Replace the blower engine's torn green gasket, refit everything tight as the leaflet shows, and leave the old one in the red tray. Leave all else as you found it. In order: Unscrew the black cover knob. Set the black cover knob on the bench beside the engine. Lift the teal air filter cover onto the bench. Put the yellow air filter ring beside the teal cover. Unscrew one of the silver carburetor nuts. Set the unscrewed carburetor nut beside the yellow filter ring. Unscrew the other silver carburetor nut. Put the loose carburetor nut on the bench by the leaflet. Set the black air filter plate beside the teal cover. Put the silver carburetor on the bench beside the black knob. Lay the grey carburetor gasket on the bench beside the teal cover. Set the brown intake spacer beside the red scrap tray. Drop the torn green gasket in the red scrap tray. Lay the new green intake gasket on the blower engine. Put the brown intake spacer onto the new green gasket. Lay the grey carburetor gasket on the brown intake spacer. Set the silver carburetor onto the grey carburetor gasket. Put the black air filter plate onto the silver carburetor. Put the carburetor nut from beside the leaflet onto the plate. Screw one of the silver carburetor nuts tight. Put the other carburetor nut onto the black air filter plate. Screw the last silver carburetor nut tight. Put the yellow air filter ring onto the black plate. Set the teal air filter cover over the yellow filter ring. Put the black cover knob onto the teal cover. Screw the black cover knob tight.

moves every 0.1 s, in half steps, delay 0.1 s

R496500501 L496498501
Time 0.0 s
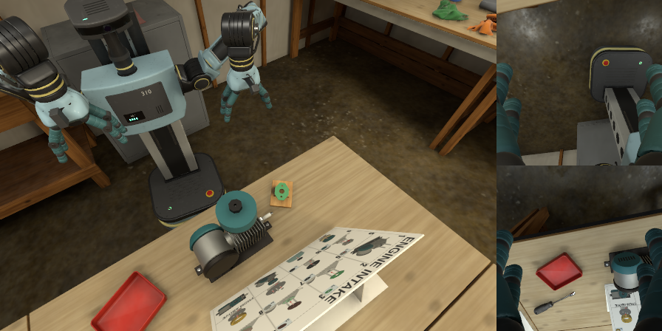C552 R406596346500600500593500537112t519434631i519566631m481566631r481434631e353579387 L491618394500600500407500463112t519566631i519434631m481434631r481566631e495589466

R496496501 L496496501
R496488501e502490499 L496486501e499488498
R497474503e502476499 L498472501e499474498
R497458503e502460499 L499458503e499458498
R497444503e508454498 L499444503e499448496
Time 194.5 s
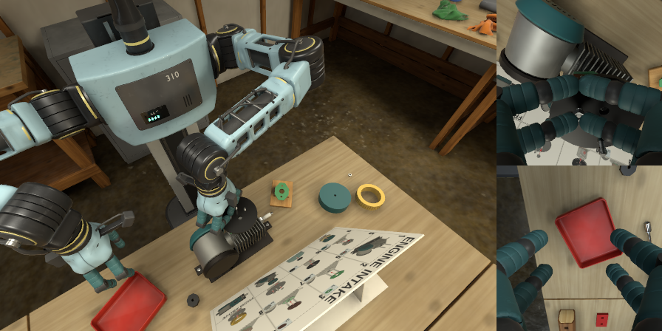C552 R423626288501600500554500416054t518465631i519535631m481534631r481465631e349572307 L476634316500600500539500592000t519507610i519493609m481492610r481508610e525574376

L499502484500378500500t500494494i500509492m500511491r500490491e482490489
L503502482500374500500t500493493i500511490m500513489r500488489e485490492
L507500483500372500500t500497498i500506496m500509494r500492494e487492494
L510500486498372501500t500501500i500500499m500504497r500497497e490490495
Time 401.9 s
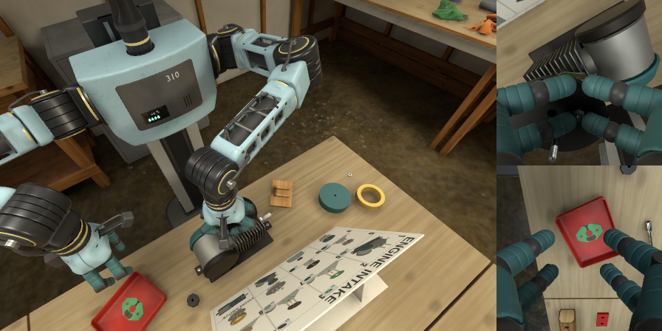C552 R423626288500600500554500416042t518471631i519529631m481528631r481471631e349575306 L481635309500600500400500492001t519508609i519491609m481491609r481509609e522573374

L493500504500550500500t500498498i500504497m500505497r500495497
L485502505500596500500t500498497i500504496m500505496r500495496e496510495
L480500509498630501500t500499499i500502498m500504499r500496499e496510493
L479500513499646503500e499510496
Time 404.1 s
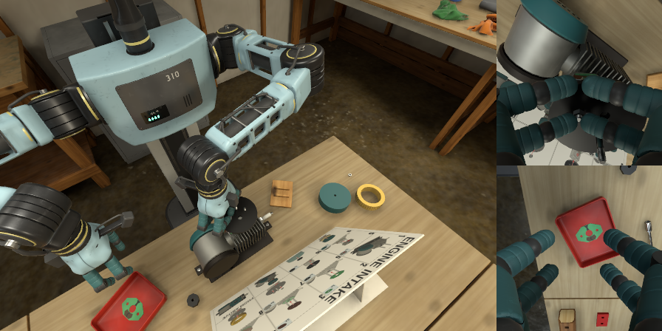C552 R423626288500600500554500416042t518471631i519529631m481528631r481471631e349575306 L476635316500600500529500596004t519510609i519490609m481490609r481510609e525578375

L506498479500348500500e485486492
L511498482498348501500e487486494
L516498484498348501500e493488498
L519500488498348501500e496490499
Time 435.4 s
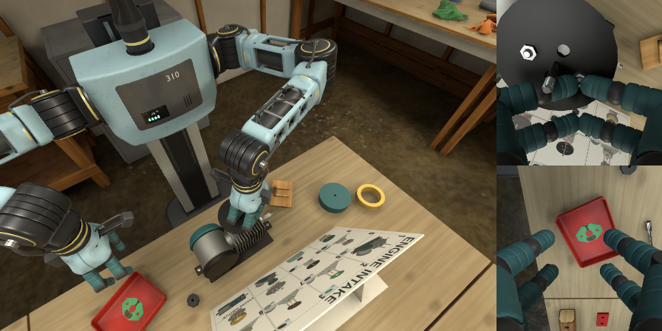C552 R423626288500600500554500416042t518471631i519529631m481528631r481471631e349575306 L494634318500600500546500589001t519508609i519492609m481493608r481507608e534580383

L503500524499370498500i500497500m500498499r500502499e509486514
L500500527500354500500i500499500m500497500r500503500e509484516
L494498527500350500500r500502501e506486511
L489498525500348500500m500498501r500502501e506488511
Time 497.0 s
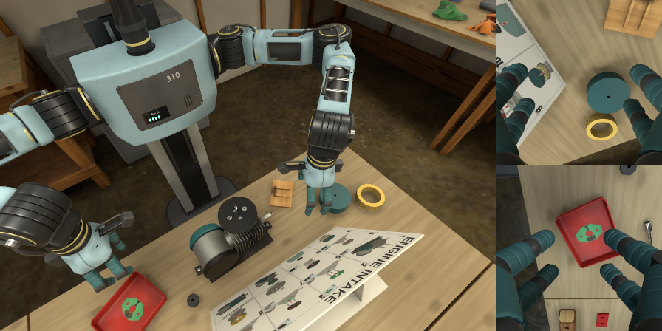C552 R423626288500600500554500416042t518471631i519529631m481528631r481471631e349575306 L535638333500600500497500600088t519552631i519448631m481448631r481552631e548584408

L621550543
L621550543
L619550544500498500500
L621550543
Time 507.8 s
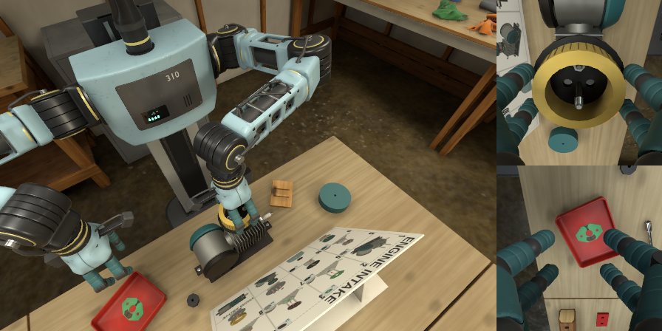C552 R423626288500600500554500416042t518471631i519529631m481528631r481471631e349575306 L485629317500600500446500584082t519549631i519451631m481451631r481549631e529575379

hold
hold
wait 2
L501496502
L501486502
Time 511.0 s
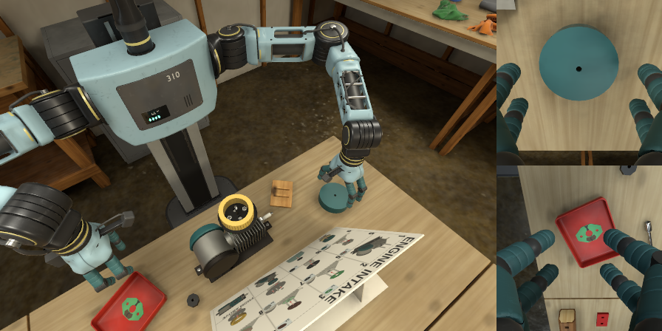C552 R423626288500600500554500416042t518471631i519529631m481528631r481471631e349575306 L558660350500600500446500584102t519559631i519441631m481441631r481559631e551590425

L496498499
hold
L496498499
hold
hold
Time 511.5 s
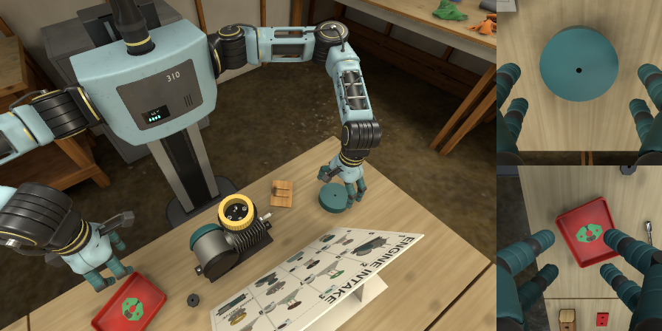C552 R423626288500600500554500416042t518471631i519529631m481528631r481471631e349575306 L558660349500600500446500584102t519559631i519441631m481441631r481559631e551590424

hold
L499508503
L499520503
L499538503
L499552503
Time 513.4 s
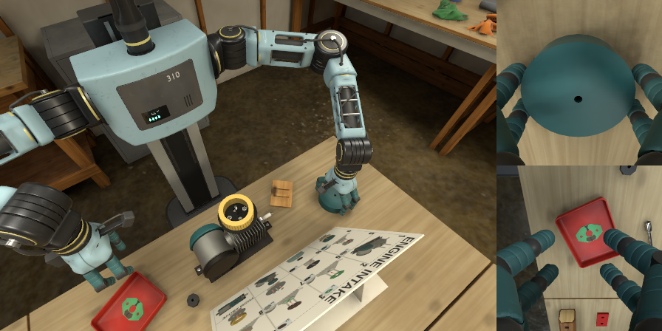C552 R423626288500600500554500416042t518471631i519529631m481528631r481471631e349575306 L558674349500600500446500584090t519554632i519447632m481447632r481553632e551595422

Lt500501499i500497499m500495499r500504499
Lt500499501i500505501m500504501r500496501
Lt500493501i500512501m500511501r500489501
Lt500487500i500521500m500520500r500480500
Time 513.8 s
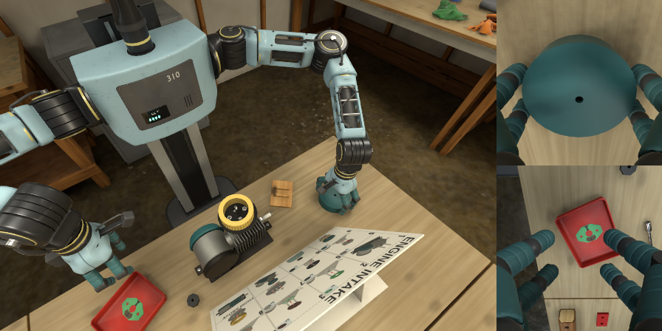C552 R423626288500600500554500416042t518471631i519529631m481528631r481471631e349575306 L558674349500600500446500584088t519552631i519448631m481447632r481553632e551595422

Lt500488500r500481500
L498494501
L498484501
L498468501
L501450502
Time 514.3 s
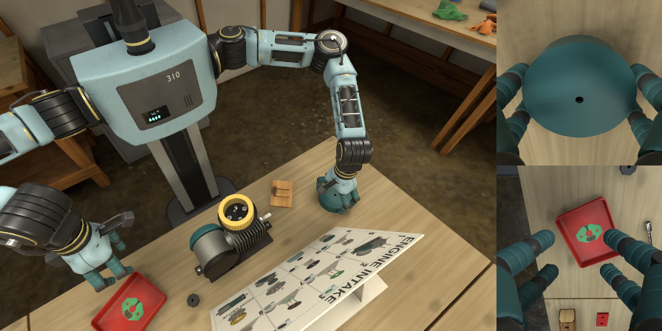C552 R423626288500600500554500416042t518471631i519529631m481528631r481471631e349575306 L557674349500600500446500584083t519550631i519450631m481450632r481550632e551595422

L501444502e502476506
L501446502
L499462503
L498476501
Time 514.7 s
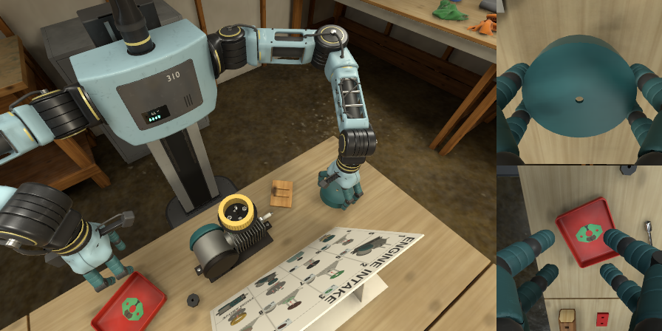C552 R423626288500600500554500416042t518471631i519529631m481528631r481471631e349575306 L558666349500600500446500584083t519550631i519450631m481450632r481550632e551592424

hold
hold
hold
hold
L491490497
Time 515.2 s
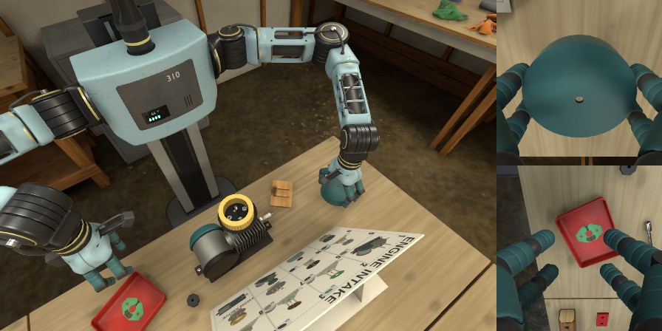C552 R423626288500600500554500416042t518471631i519529631m481528631r481471631e349575306 L558663349500600500446500584083t519550631i519450631m481450632r481550632e551591424

L479480492
L457460482
L437442474
L420426465
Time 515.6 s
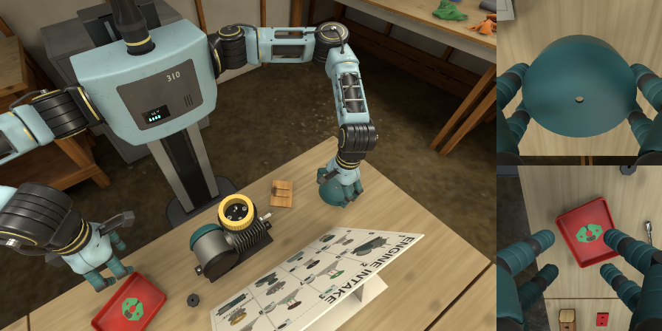C552 R423626288500600500554500416042t518471631i519529631m481528631r481471631e349575306 L555661348500600500446500584083t519550631i519450631m481450632r481550632e551590423

L409416460
L403410458
L400408456e489460445
L400408456
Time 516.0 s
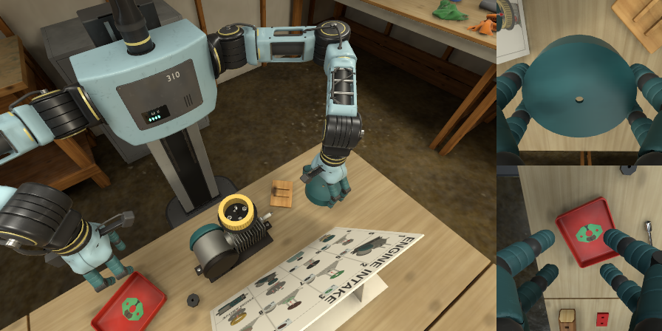C552 R423626288500600500554500416042t518471631i519529631m481528631r481471631e349575306 L541648342500600500446500584083t519550631i519451631m481450632r481550632e550586418

L400408456
L400408456
L400408456
L400410456
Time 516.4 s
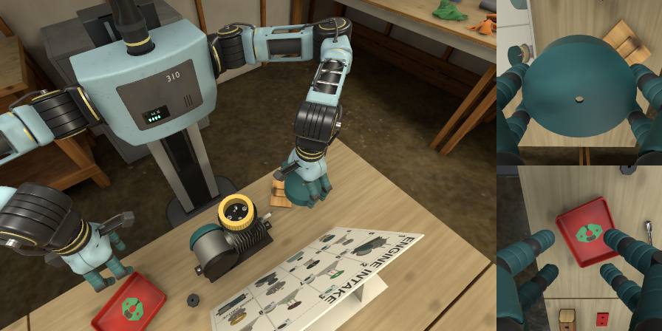C552 R423626288500600500554500416042t518471631i519529631m481528631r481471631e349575306 L525633335500600500446500584083t519550631i519451631m481450632r481550632e547580408

L398414455
L391428453e449460420
L383446449e440462416
L381468448
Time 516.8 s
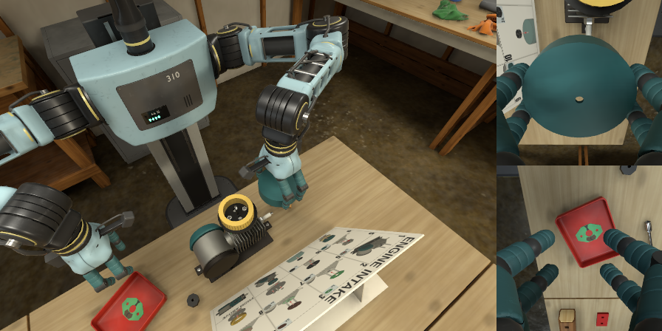C552 R423626288500600500554500416042t518471631i519529631m481528631r481471631e349575306 L508619327500600500446500584083t519550631i519451631m481450632r481550632e541573395

L386492450
L408518462
L437540474
L467550488
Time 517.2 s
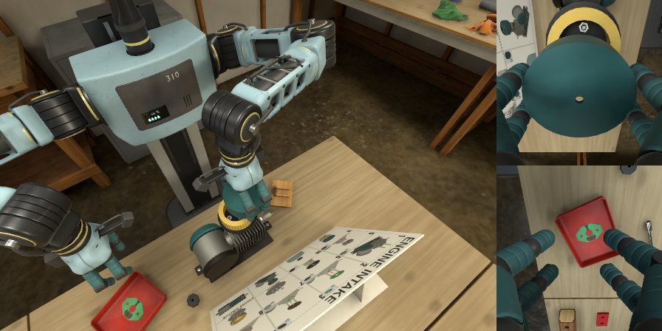C552 R423626288500600500554500416042t518471631i519529631m481528631r481471631e349575306 L489616319500600501446500584083t519550631i519451631m481450632r481550632e530570382

L489546497
L499530503
hold
hold
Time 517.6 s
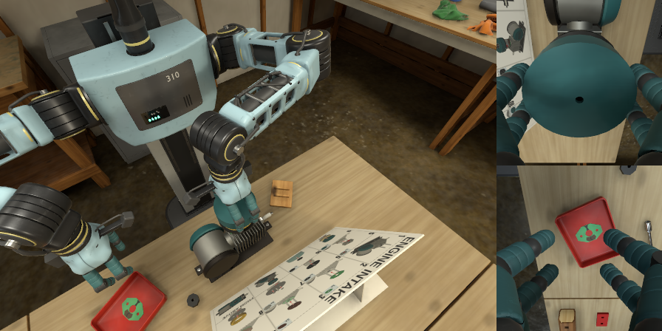C552 R423626288500600500554500416042t518471631i519529631m481528631r481471631e349575306 L485623317500600500446500584083t519550631i519451631m481450632r481550632e529573379

hold
L501500502
hold
L501502502
L499508504
L499514504
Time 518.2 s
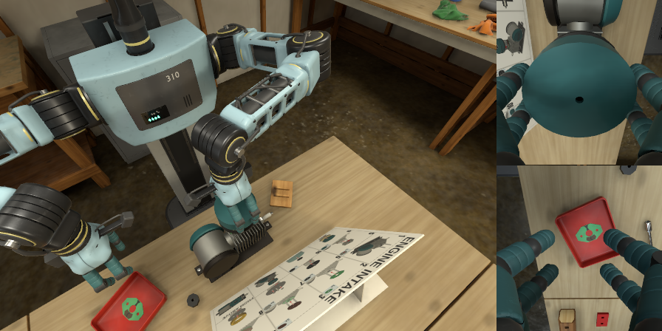C552 R423626288500600500554500416042t518471631i519529631m481528631r481471631e349575306 L485624317500600500446500584083t519550631i519451631m481450632r481550632e529573379

L499518504
L501514504
L501508504
hold
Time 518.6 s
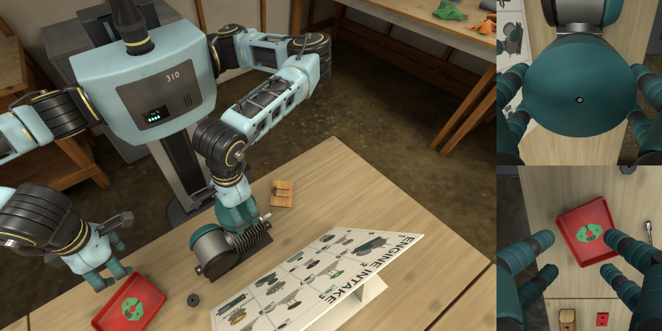C552 R423626288500600500554500416042t518471631i519529631m481528631r481471631e349575306 L485627317500600500446500584083t519550631i519451631m481450632r481550632e529574379

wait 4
L501500504
hold
hold
hold
L501502504
L501506504
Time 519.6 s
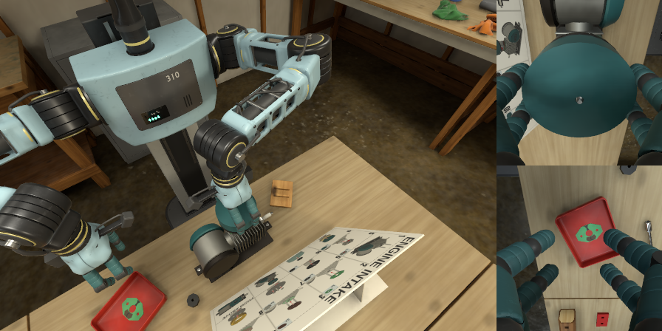C552 R423626288500600500554500416042t518471631i519529631m481528631r481471631e349575306 L485627317500600500446500584083t519550631i519451631m481450632r481550632e529575379

L501508504
L501510504e500498500
hold
hold
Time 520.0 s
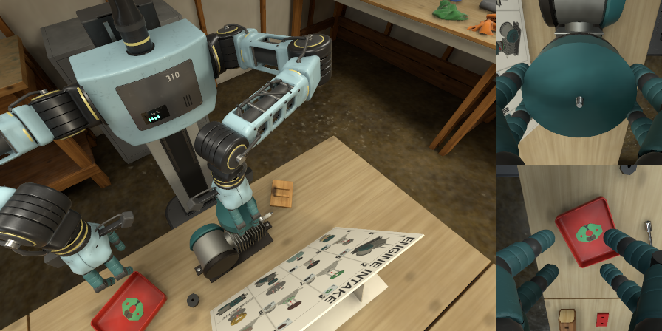C552 R423626288500600500554500416042t518471631i519529631m481528631r481471631e349575306 L485629317500600500446500584083t519550631i519451631m481450632r481550632e530575380

hold
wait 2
R506508500500502500500 Lt500492501i500514501m500513501r500487501
R516520497500504500500 Lt500497500i500505500m500504500r500496500
R530540490500506500500 Lt500501500i500499500m500499500r500501500
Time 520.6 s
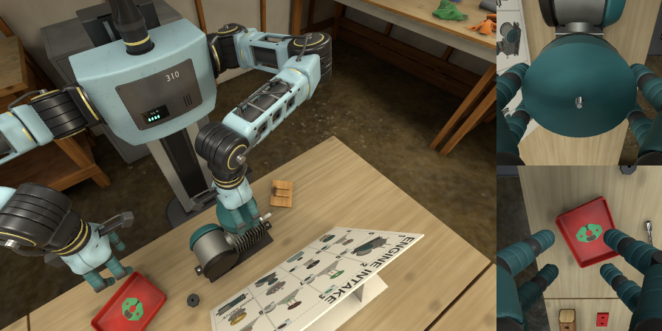C552 R423626288500600500554500416042t518471631i519529631m481528631r481471631e349575306 L485629317500600500446500584083t519550631i519450631m481450632r481550632e530575380

R545560484500510500500 L501498502t500503500i500497500m500497500r500503500
R558580477498514501500 L501486502t500505500i500495500m500495500r500505500
R567594472498516501500 L503470503t500508500i500493500m500493500r500508500
R572602471497518499500 L515448514t500505500m500495500r500505500
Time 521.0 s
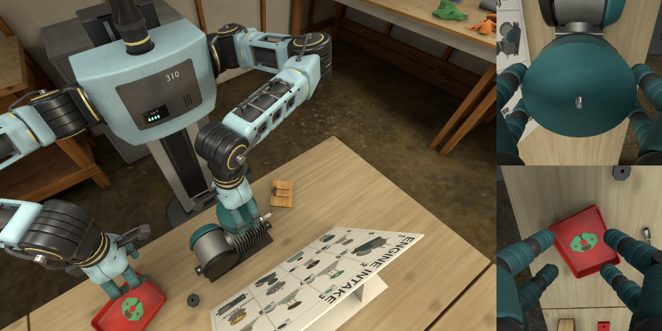C552 R429635285500600501550501413042t518471631i519529631m481529631r481471631e355576302 L485629317500600500446500584090t519553631i519447631m481447631r481553631e529574380

R575604472497518499500e585524471 L531434530i500497500
R569598474497516499500e587522476 L559446555
R562586478497514499500e576528482 L584470578
R549566482497510497500e562524489 L603494593
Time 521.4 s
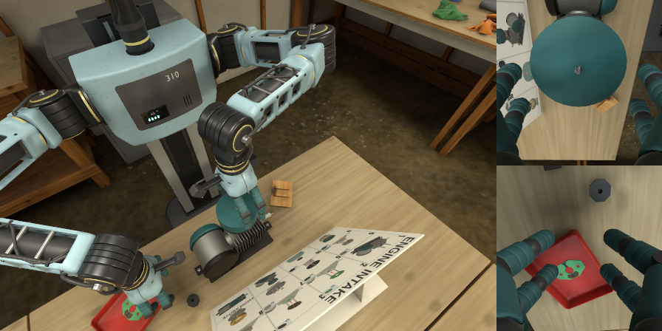C552 R441652280499600501541501409042t518471631i519529631m481529631r481471631e369579297 L489620320500600500446500584100t519558631i519442631m481442631r481558631e533571384

R534546489497508497500 L609508599
R519526494 L610516601e559522620
L607520600e550522623
L607522600
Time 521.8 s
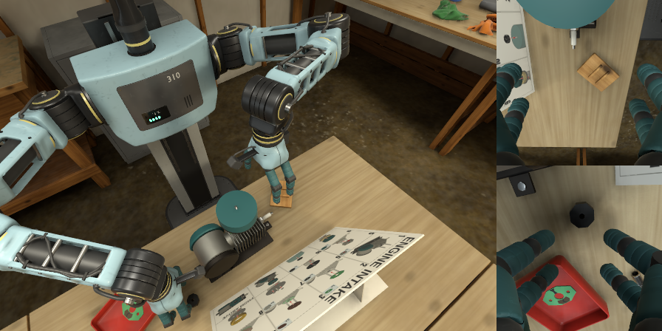C552 R448661277499600500536500407042t518471631i519529631m481529631r481471631e377582295 L507620335500600499446501584100t519558631i519442631m481442631r481558631e544574402

L607524598
L604522595
L595520587
L574516569
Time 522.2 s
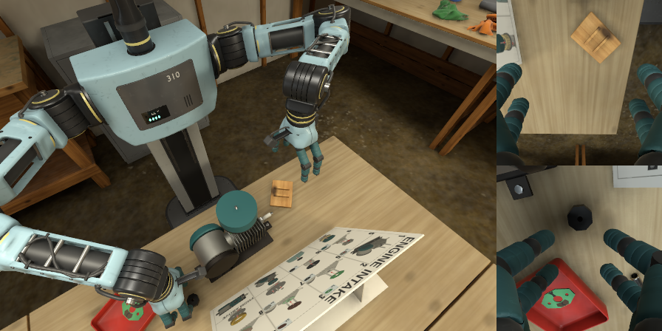C552 R448661277500600500536500407042t518471631i519529631m481529631r481471631e377583295 L524624350500600499446501584100t519558631i519442631m481442631r481558631e550578423

L552512551
L528506529
hold
hold
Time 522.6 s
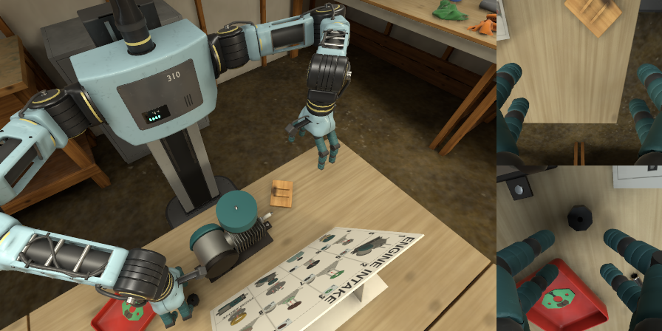C552 R448661277500600499536500407042t518471631i519529631m481529631r481471631e377583295 L535626360499600499446500584100t519558631i519442631m481442631r481558631e550582434

hold
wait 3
L496500501
L496500499
hold
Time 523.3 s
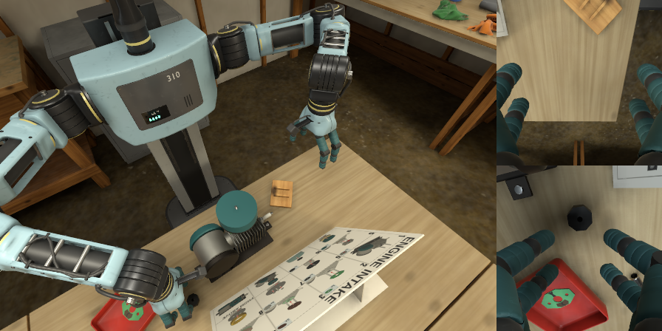C552 R448661277500600499536500407042t518471631i519529631m481529631r481471631e377582295 L535626360500600500446500584100t519558631i519442631m481442631r481558631e550582435

hold
hold
R498508501
R498520501502500499500
R498538501
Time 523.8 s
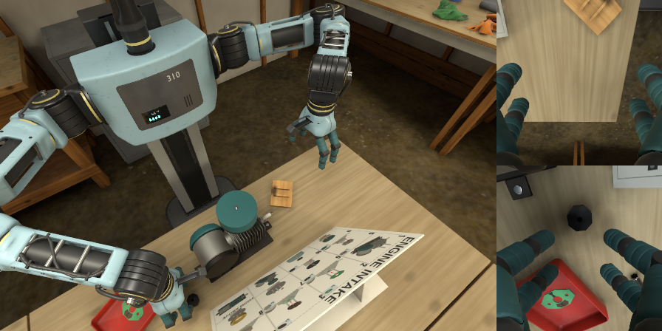C552 R448662277500600499536500407042t518471631i519529631m481529631r481471631e377583295 L535626360500600500446500584100t519558631i519442631m481442631r481558631e550582434

R498552501
R498560501
R498556501
R499546503
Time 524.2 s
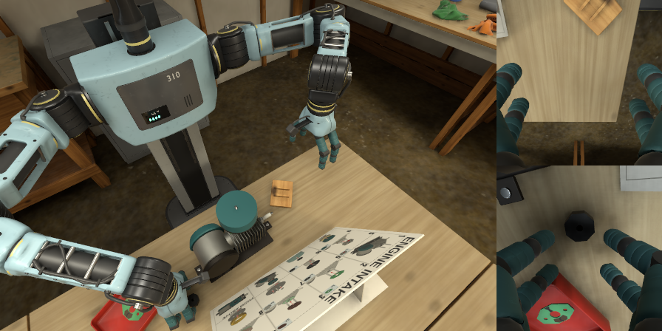C552 R448670277500600501536501407042t518471631i519529631m481529631r481471631e379586295 L535626360500600500446500584100t519558631i519442631m481442631r481558631e550582434

R499532503
R499518503
hold
hold
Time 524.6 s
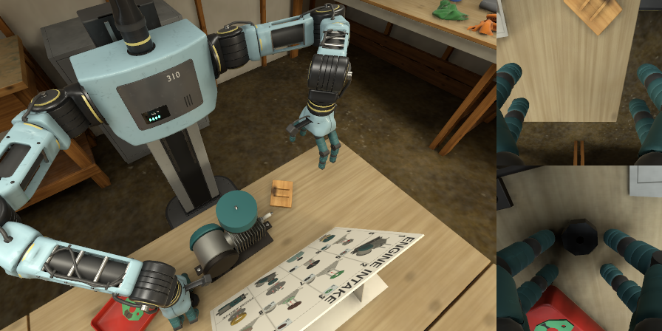C552 R448676277500600500536500407042t518471631i519529631m481529631r481471631e380589295 L535626360500600500446500584100t519558631i519442631m481442631r481558631e550582434

hold
hold
Rt500511500i500489500m500490500r500511500
Rt500504499i500494499m500494499r500506499
Rt500504500i500496500m500496500r500503500
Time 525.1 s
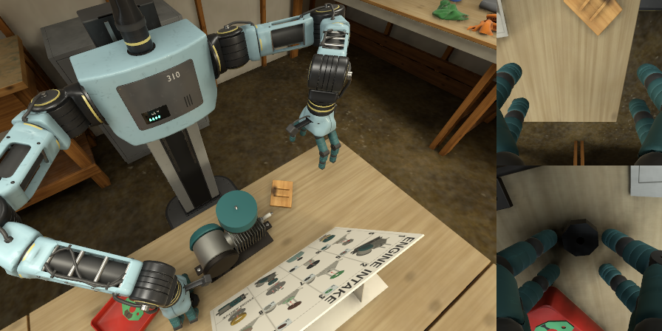C552 R448676277500600500536500407033t518476631i519525631m481525631r481475631e380589295 L535626360500600500446500584100t519558631i519442631m481442631r481558631e550582434

Rt500504500i500495500m500495500r500504500
Rt500504500
Rt500504500
Rt500504499i500494498m500496499r500504499
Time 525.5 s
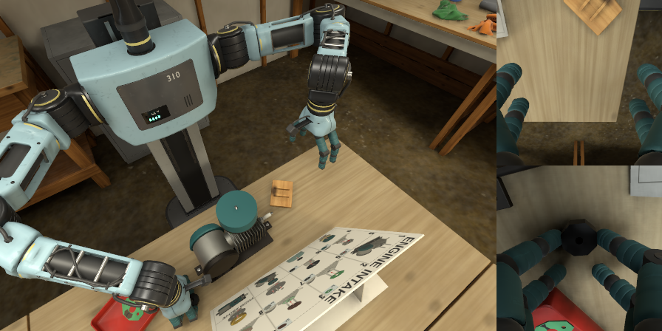C552 R448676277500600500536500407027t518479631i519522631m481519631r481480631e380589295 L535626360500600500446500584100t519558631i519442631m481442631r481558631e550582434

Rt500510496i500485494m500487495r500512495
Rt500516494i500476490m500480491r500520492
Ri500475489m500481491r500519491
R498494501t500517494i500474489m500487494r500513494
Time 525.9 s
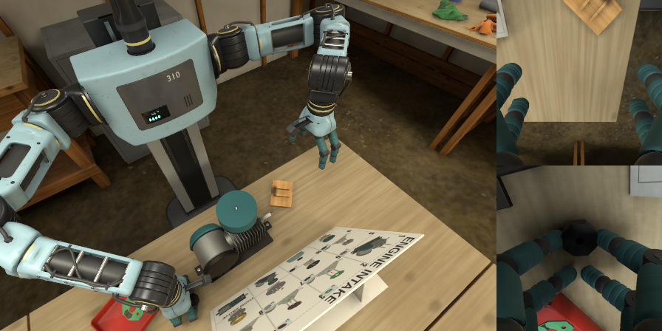C552 R448676277500600500536500407024t518480630i519521631m481506626r481493626e380589295 L535626360500600500446500584100t519558631i519442631m481442631r481558631e550582434

R498484501m500491496r500509496
R498468501
R499452503t500516494
R499444503i500475490m500492497r500508497
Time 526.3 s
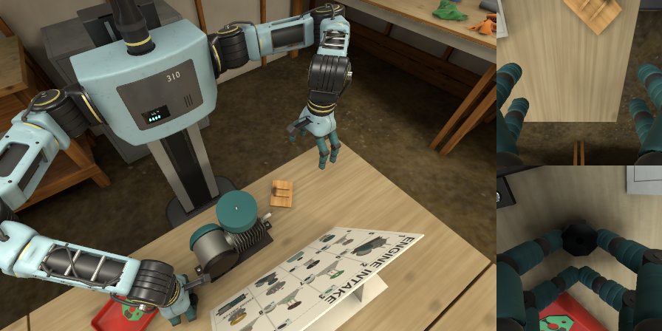C552 R448673277500600500536500407024t518481630i519520631m481505626r481494626e380589295 L535626360500600500446500584100t519558631i519442631m481442631r481558631e550582434

R499448503t500515495i500476491m500493497r500507497
R498462501t500514495i500477491m500494497r500506497
R498476501i500478491m500495497
Rt500512496i500479492m500496498r500504498
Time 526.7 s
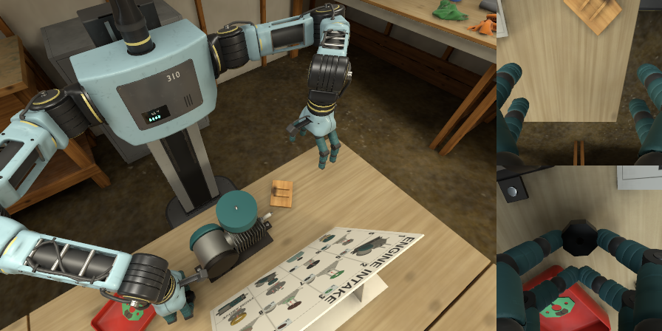C552 R448665277500600500536500407024t518481630i519521631m481505626r481493627e378586295 L535626360500600500446500584100t519558631i519442631m481442631r481558631e550582434

Ri500480492m500497498
Ri500480493r500503499
hold
Ri500479492m500495498r500504498
R501488504500496500500e506490500
R504474505500488500500
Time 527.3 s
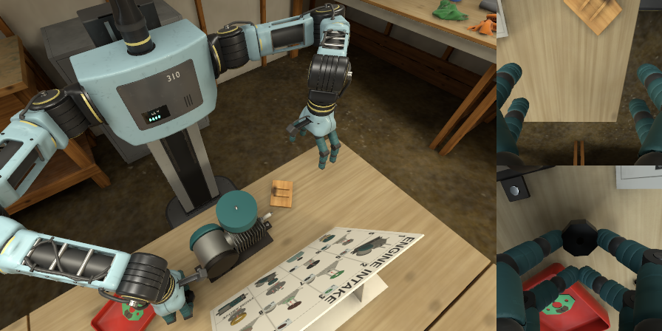C552 R448664277500600500536500407024t518481631i519521631m481506626r481493627e377585295 L535626360500600500446500584100t519558631i519442631m481442631r481558631e550582434

R508448512500472500500
R512426517500458500500
R516400524500438500500
R522384529500424500500e508456506
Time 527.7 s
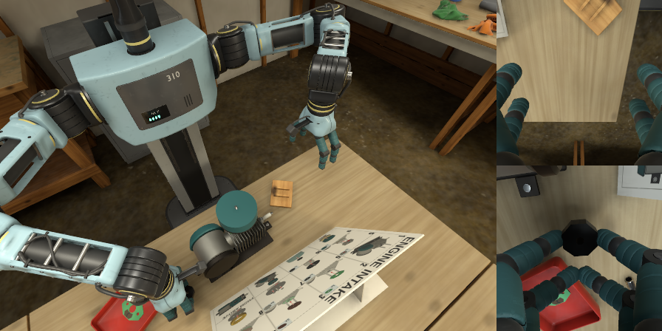C552 R449658278500600500547500412024t518481631i519521631m481506626r481493627e377582295 L535626360500600500446500584100t519558631i519442631m481442631r481558631e550582434

R526390536500408500500i500480492m500497498e514460506
R532408540500396500500e523466505
R532430542501388502500e528478504
R533444544501386502500e530482503
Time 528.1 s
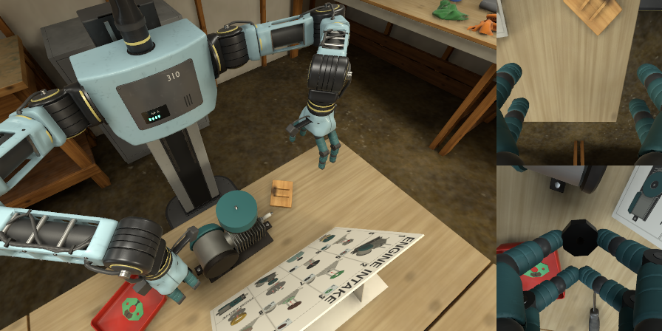C552 R454641283500600500582499443024t518481631i519521631m481506626r481493627e378576296 L535626360500600500446500584100t519558631i519442631m481442631r481558631e550582434

R533450544501386502500t500513496i500478491m500495498r500505498e530486503
R533454544500386500500e530488503
R533454544502386499500i500477491m500494498r500506498e533488504
R533454544502386499500
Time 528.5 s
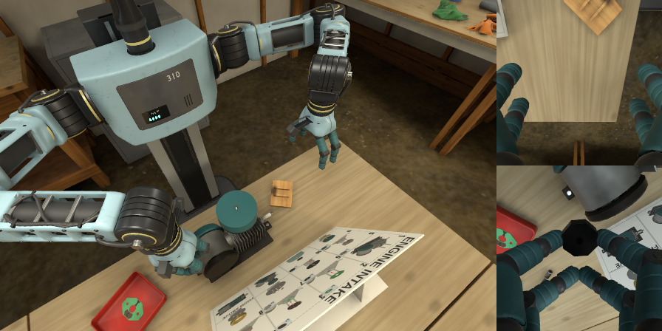C552 R459632290500600500600500505024t518481631i519521631m481506626r481493627e383573297 L535626360500600500446500584100t519558631i519442631m481442631r481558631e550582434

R532454542502386499500i500479492m500495498r500505498
R532454542500386500500t500512496i500480492m500497498r500503498
R532454542500386500500t500511497i500482494m500498499r500501499e538488507
R531458545500386500500t500510497i500483494m500499499r500500499e538488509
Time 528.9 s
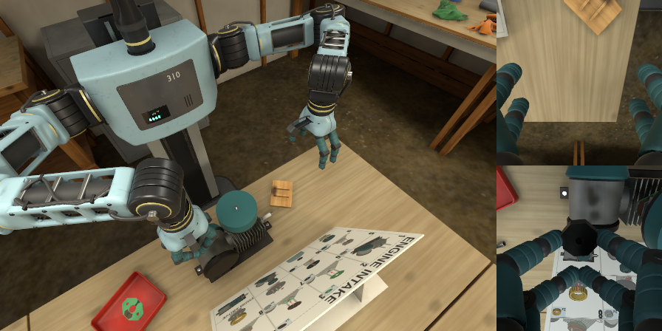C552 R465624297500600500577500564024t518480631i519520631m481506627r481493627e388571298 L535626360500600500446500584100t519558631i519442631m481442631r481558631e550582434

R531464545500386500500e538490509
R531472545500386500500e538496509
R532478542500388500500i500482493m500498499r500503499e540500508
R532484542502386499500t500512496i500480492m500496498r500505498e540504508
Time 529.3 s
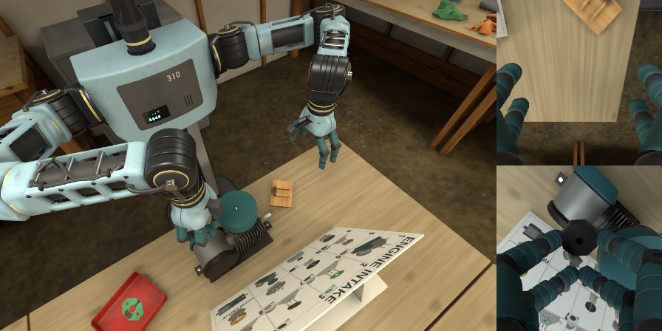C552 R471618304499600500523500597024t518480631i519520631m481506626r481492627e395569299 L535626360500600500446500584100t519558631i519442631m481442631r481558631e550582434

R532486542501386497500t500513496i500479492m500495498r500506498e540504508
R530488543501386497500r500505498e538506509
R530488543499386498500e539504511
R531488545500386500500t500512496i500480492m500496498r500503498e542504514
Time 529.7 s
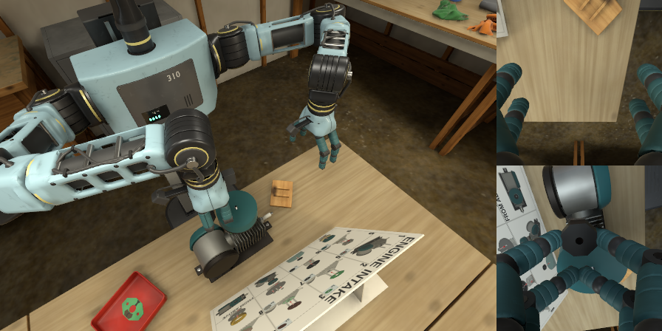C552 R477616310500600500459499591024t518480631i519520631m481506626r481493627e401570300 L535626360500600500446500584100t519558631i519442631m481442631r481558631e550582434

R531486545500386500500i500481493m500497499r500503499e543502516
R530488543500388500500t500511496i500482493m500498499r500502499
R527500540501398497500
R523512533501412497500
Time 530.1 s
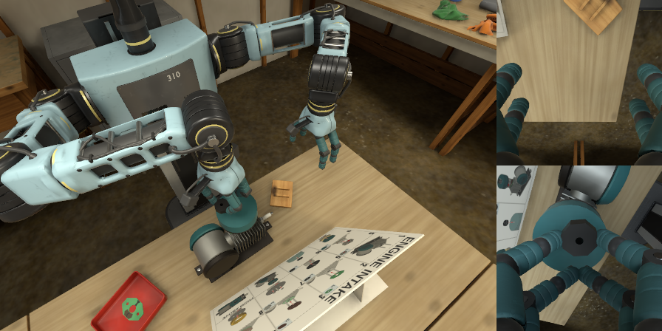C552 R482614317499600500413499549024t518480631i519520631m481506627r481493627e408570302 L535626360500600500446500584100t519558631i519442631m481442631r481558631e550582434

R514526523499440498500
R506532513499466498500t500513496i500479492m500496498r500504498
R500526506m500495498r500505498
hold
